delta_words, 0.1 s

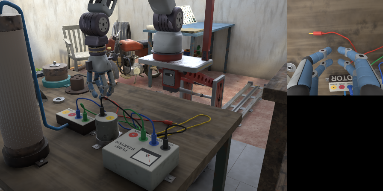R -160 336 855, 2 100 2, 78 0 -63, 14, tips 19 -16 146, 18 14 147, -18 14 146, -18 -14 146. Camera 395, 0 38 93, 100 1 0

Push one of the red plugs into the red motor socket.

R right 3 up 13 away 4 cw 10 open 9t500496500i500505501m500505500r500495500
